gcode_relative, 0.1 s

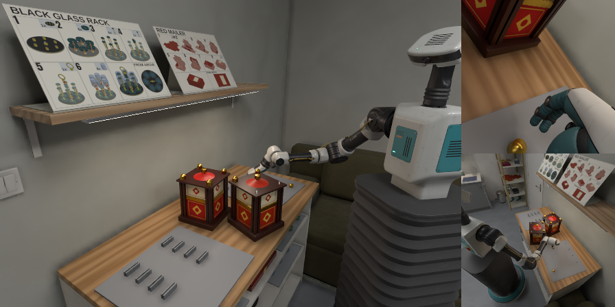R 444 -528 74, 0 0 -100, 98 -20 0, 41, tips 15 19 125, 24 74 125, 6 75 125, -10 40 66, -21 39 60. Base. Camera 775 729 724, -15 -93 -33, -99 15 0

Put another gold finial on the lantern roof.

G91 G1 X0.5 Y-0.1 Z-3.6 A0.2 B-0.2 C0.3 S40.8
